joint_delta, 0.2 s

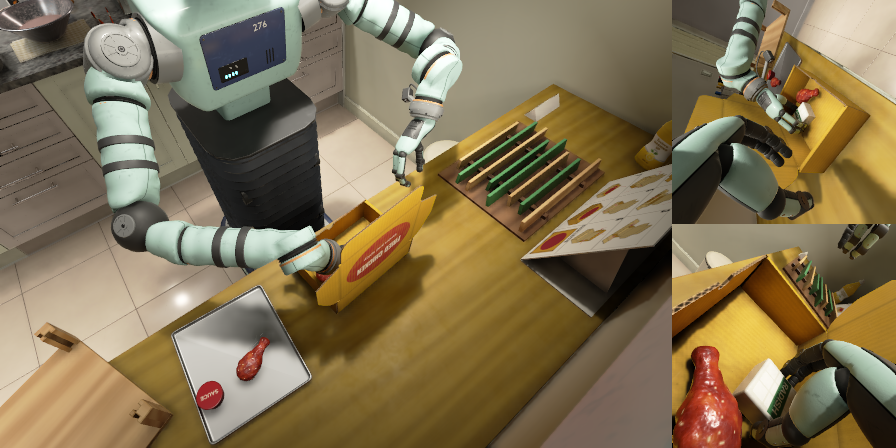R joints 57 36 -47 83 96 -67 -25, 553 -52 768, 11 5 -99, 14 99 7, 48, tips 13 8 105, 18 68 105, 4 68 105. L joints 46 53 -26 119 94 -83 -7, 500 143 894, 34 3 -94, -16 99 -3, 40, tips 13 -13 104, 18 -65 105, 4 -65 106. Torso joints 187. Base. Camera 822 -278 1445, -47 33 -82, 60 80 -3

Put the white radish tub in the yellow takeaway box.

R501501500501500499501506t500497500i500504500m500504500 L500500500500500500500499t499500500i500500500m500500500 B500500500
